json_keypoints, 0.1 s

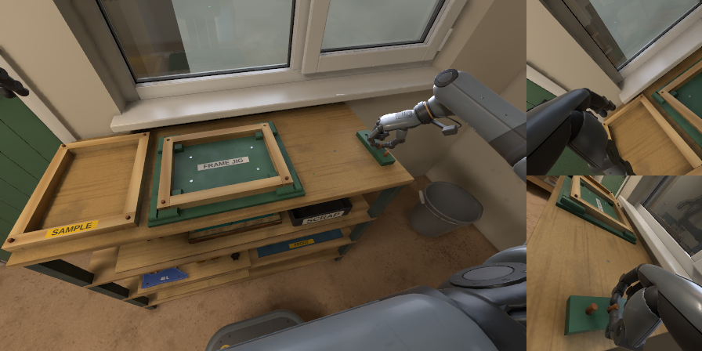R 533 -514 22, 3 4 -100, 57 82 5, 0, tips 17 35 107, 25 56 109, 6 44 73, -13 41 65. L 511 327 305, 0 0 -100, -100 0 0, 96, tips 17 13 122, 29 -106 123, 6 -107 125, -18 -107 121. Base. Head -14 50. Camera 125 -19 487, 62 -15 -77, -24 -97 0
{"right": {"points": [528.7, -519.5, 142.2, 526.9, -522.7, 21.8, 538.2, -506.3, 22.9], "thumb": [17.1, 34.6, 107.2], "index": [24.7, 55.7, 108.5], "middle": [5.6, 44.1, 72.9], "ring": [-13.2, 40.5, 65.1]}, "left": {"points": [511.3, 326.6, 425.4, 453.2, 326.5, 305.4, 569.2, 326.6, 305.3], "thumb": [16.9, 12.7, 121.9], "index": [29.1, -106.0, 123.5], "middle": [5.6, -106.9, 124.6], "ring": [-18.0, -107.0, 121.0]}, "base": [0.0, 0.0, 0.000], "head": [-0.243, 0.874]}

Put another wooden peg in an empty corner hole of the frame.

{"right": {"points": [528.8, -519.5, 147.0, 526.9, -523.0, 26.7, 538.5, -506.1, 27.7], "thumb": [18.1, 40.6, 104.2], "index": [24.7, 49.7, 105.5], "middle": [5.6, 44.1, 69.9], "ring": [-13.2, 40.5, 62.1]}, "left": {"points": [511.3, 326.8, 425.3, 453.2, 326.6, 305.3, 569.2, 326.7, 305.3]}}
